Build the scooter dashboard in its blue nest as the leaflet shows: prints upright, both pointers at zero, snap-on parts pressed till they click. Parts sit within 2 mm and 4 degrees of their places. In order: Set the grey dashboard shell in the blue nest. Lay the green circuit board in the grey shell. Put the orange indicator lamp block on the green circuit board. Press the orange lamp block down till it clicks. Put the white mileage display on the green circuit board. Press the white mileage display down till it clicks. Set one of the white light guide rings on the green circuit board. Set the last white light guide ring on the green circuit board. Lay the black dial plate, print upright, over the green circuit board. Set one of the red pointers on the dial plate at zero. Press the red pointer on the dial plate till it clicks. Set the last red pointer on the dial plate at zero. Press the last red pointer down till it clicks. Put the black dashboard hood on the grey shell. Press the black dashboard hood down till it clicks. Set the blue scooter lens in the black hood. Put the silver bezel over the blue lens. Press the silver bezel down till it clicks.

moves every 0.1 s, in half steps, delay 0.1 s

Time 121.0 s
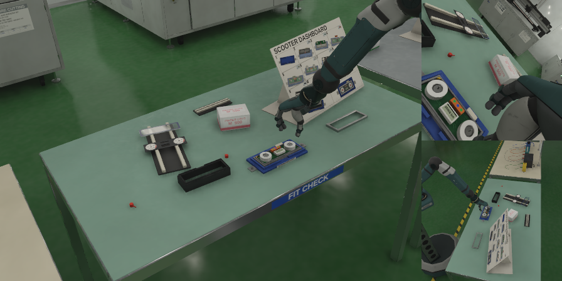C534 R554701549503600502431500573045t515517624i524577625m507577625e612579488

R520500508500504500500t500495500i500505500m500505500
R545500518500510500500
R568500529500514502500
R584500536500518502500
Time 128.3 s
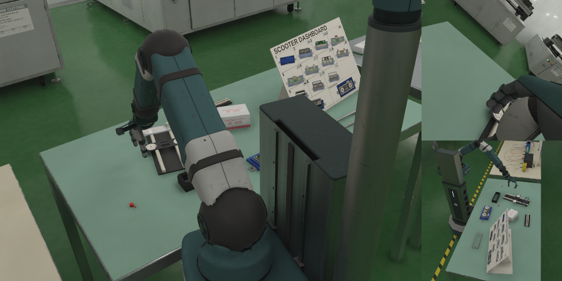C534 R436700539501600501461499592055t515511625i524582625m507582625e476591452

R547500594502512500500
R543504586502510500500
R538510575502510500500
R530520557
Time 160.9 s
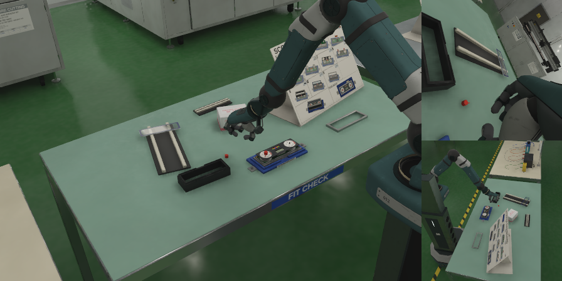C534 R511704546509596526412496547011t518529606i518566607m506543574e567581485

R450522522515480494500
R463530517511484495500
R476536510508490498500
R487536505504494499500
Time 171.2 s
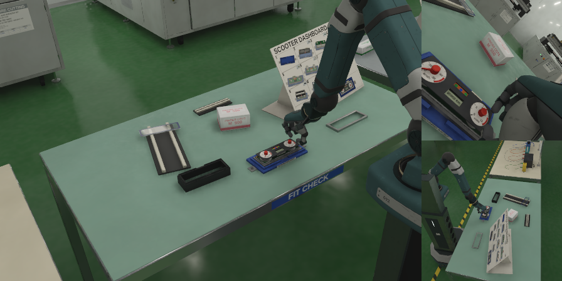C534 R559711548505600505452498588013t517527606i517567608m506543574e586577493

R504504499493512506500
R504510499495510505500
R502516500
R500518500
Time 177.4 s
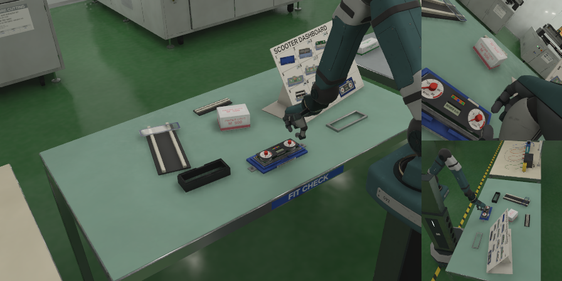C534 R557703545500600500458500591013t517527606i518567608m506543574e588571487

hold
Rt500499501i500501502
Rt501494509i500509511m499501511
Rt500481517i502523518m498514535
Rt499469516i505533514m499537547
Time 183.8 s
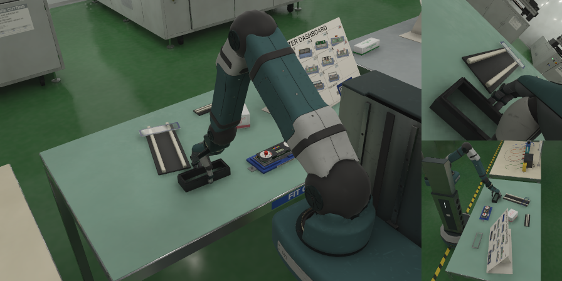C534 R483717519501600500452500588064t515507624i524586626m507586625e518585460

Rt500504500i500496500m500495500
Rt500504500i500497500m500495500
Rt500504500
Rt500501500i500499500m500499500
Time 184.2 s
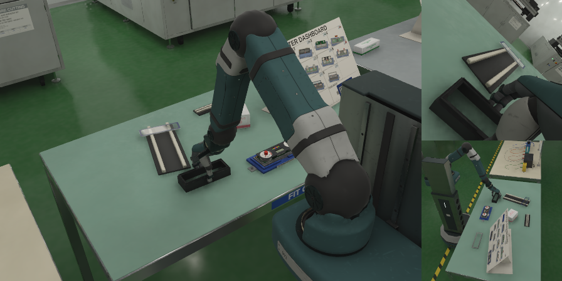C534 R483717519501600500452500588055t515511625i524580626m507581625e518585460

Rt500506500i500498500m500498500
Rt500508499i500497499m500498499
hold
R500496500t500509499i499495499m500495499
R500486500t500508500
R500472498
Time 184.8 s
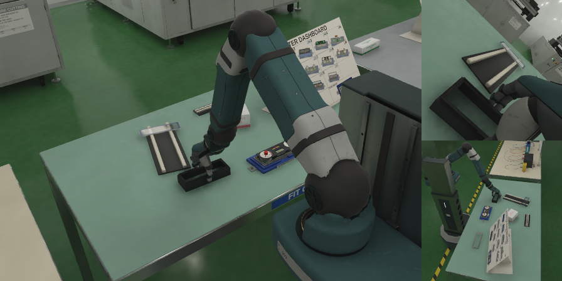C534 R483715519501600500452500588053t515512624i524580625m507580625e519585459

R498456492i500495500
R498444484500498500500
R495442468500494500500
R491448455500492500500
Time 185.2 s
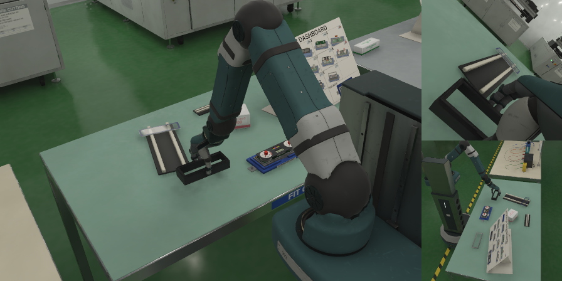C534 R482705516501600501451500587053t515512625i524580625m507580625e521577453

R490458451500492500500
R491468455500494500500
R493476463498494500500
R494482473
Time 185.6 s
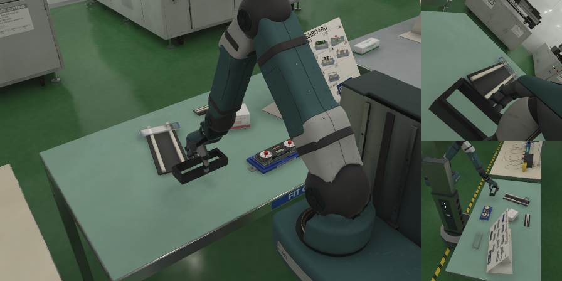C534 R481698506501600501447500585053t515512625i524580625m507580625e523570445

R496490484
R497498495500498500500
hold
Rt501509499
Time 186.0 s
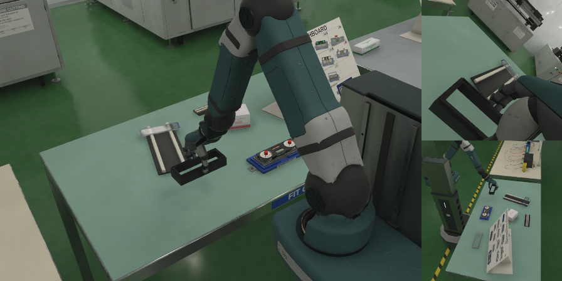C534 R480697505501600501446500584053t515512625i524580625m507580625e523569443

hold
B494500500
B483500500
B470500500
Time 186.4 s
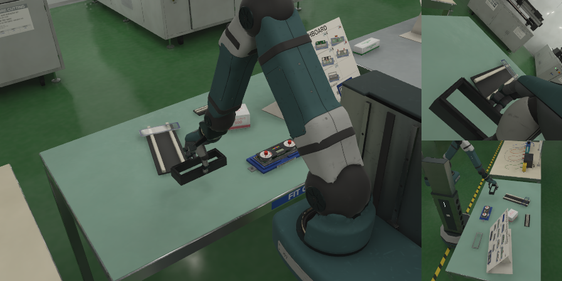C534 R482697506501600501446500584053t515512624i524580625m507580625e525569445

B459500500
B450500500
B442500501
B436500501
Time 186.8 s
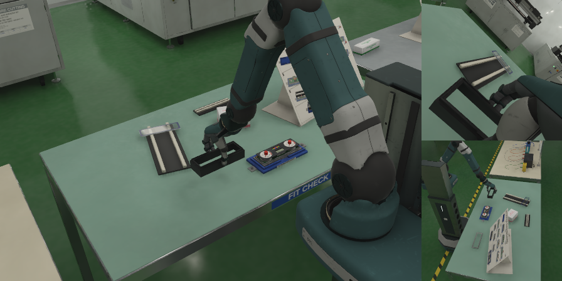C534 R500697516501600501446500584053t515512624i524580625m507580625e543569455

B433500500
B432500500
B434500500
B439500500
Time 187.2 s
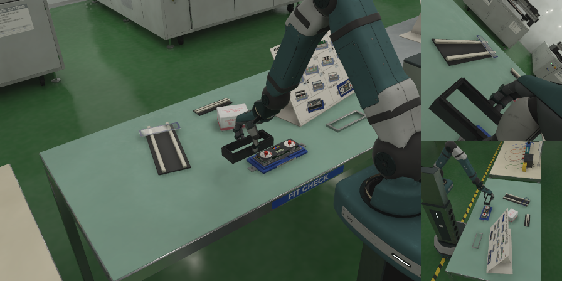C534 R524697530501600501446500584053t515512624i524580625m507580625e567569469

B445500499
B454500499
B464500500
B476500500
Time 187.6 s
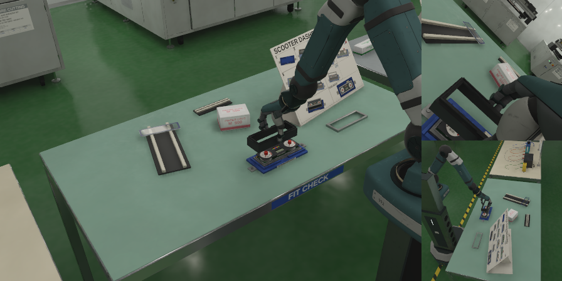C534 R541697541501600501446500584053t515512624i524580625m507580625e584569479

B488500500
hold
hold
hold
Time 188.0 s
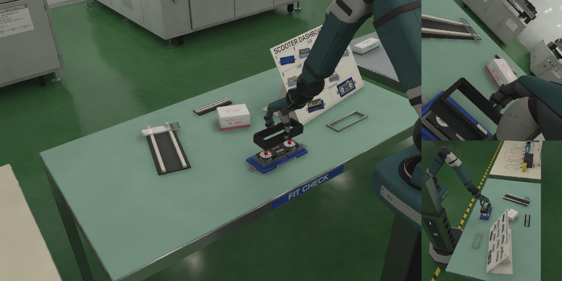C534 R543697542501600501446500584053t515512624i524580625m507580625e586569481

hold
hold
hold
R500516500
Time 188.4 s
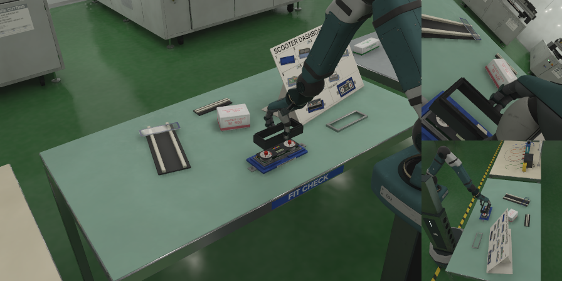C534 R544697542501600501446500584053t515512624i524580625m507580625e586569481

R500532502498500499500
R499538502
R499530502
R500518498
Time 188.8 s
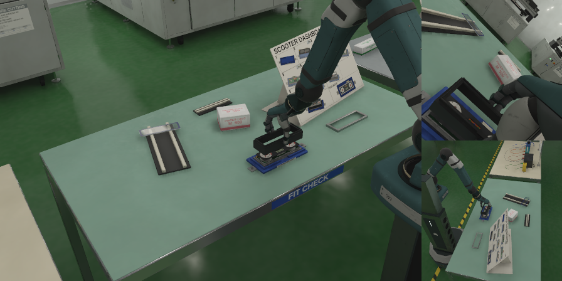C534 R543703542502600499446501584053t515512624i524580625m507580625e584573485

hold
Rt502509500m499496500
hold
R502502500
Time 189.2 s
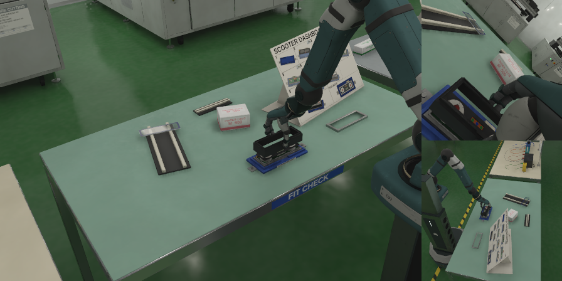C534 R543704542501600500446501584053t516512625i524580625m506580625e583573485

R502510500
R500518500500502502500
R498522500
R500524500t500509499m500497499
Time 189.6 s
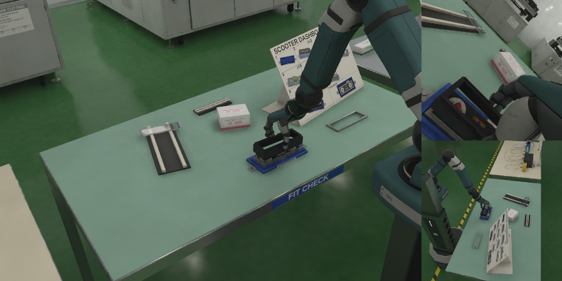C534 R543707542501600500446501584053t517512625i524580625m506580626e582575487

R500524500
R500518500
R500510500
hold
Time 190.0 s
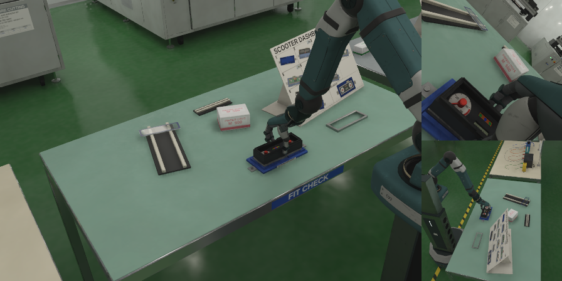C534 R544711542501600500446501584053t516512625i524580625m506580625e581578489

hold
hold
Rt500512499i499494500m500495499
Rt501525496i499488499m500489498
Rt502539490i498480497m500482495
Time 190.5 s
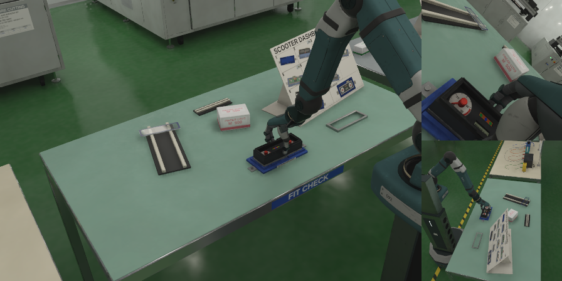C534 R543711542501600500446500584052t516512625i524580626m506580625e581578490

Rt503541488i498479496m500481495
Rt503542487i498478495m499479494
R500504500
R500508500
R502512500
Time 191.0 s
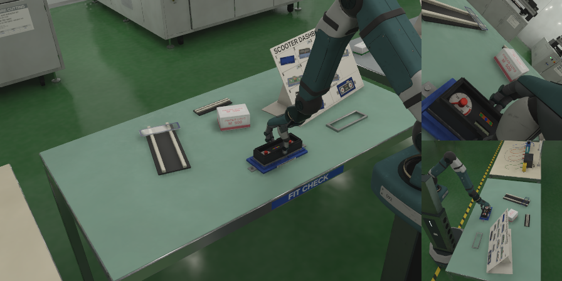C534 R543712542501600500446500584050t515514624i524579625m506579625e581578490

R502516500
R501520498
R501524498
R503526497498500499500
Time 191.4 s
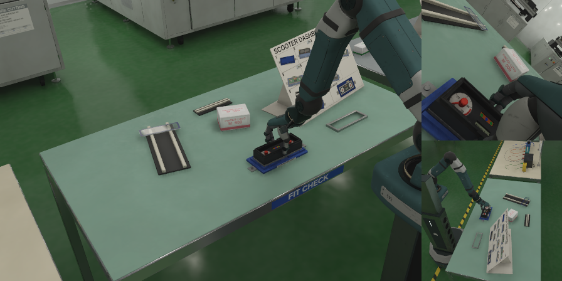C534 R543712542500600500446500584050t515513624i523579625m506579625e580579490

R503528497
R503528497
R503528495
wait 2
R501518498
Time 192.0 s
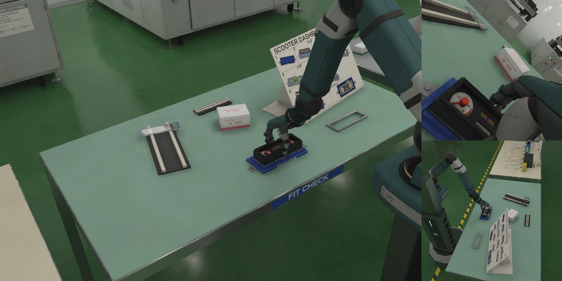C534 R543712542500600500446500584050t515513624i523578625m506578624e580579490

R501510498
R500504498
R500500498
R500500498
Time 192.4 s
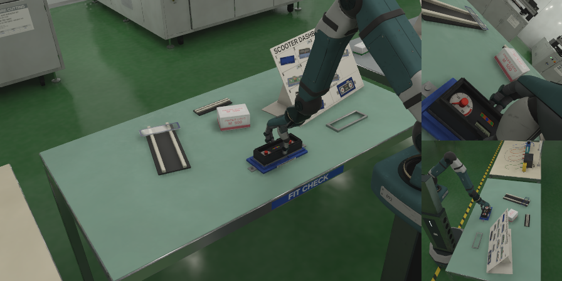C534 R543712542501600499446501584050t515513624i523578625m506579625e581579490

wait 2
Rt502522497i499489499m500490498
R500500500t499500500i500499500m500499500
Rt500498500i500502500m500502500
Rt500496500i500504500m500504500
Rt500491499i500510500m500510500
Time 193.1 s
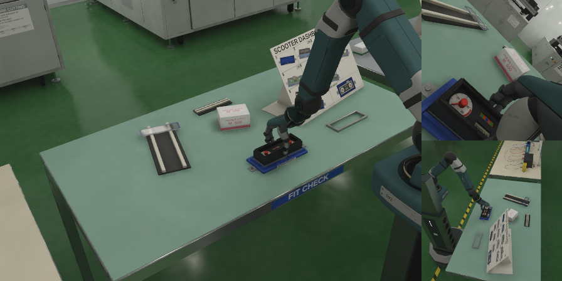C534 R543712542501600499446501584055t515510624i523580625m506580625e580578490

Rt501492500i500510500m500510500
Rt501497500i500504500m500504500
Rt500501500
R500494500t500503500
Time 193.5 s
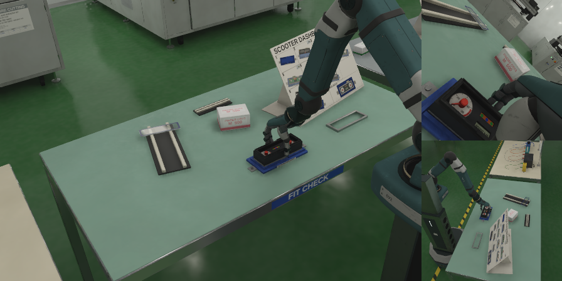C534 R543712542501600499446501584070t515503624i523589625m506589625e580578490

R500484500
R500470500
R500458500
R500452500
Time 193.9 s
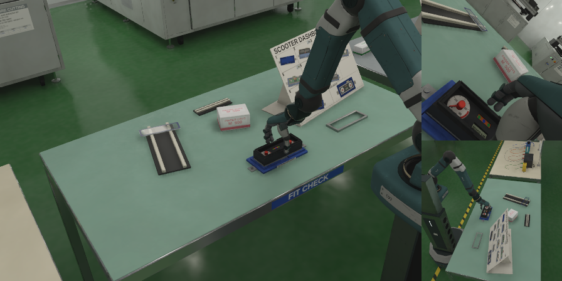C534 R543708542501600499446501584067t515505624i523588625m506588625e582575487

R500452500t500501500
R500460500
R500468500
R500478500
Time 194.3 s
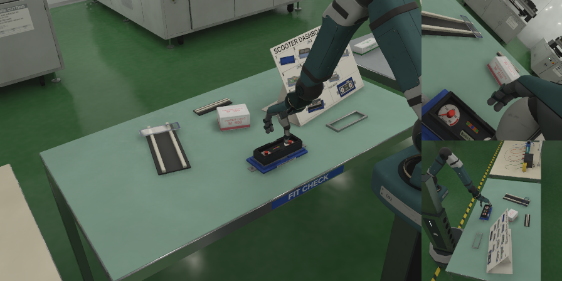C534 R543699542501600499446501584066t515506624i523587625m506588625e586569481

hold
hold
R500500500
hold
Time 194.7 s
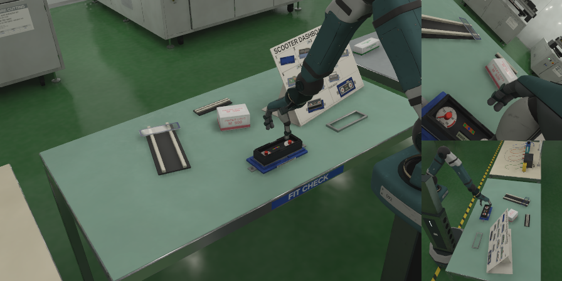C534 R543696542501600499446501584066t515506624i523587625m506588625e586569481

B503500500
B512500500
B525500500
B538500500
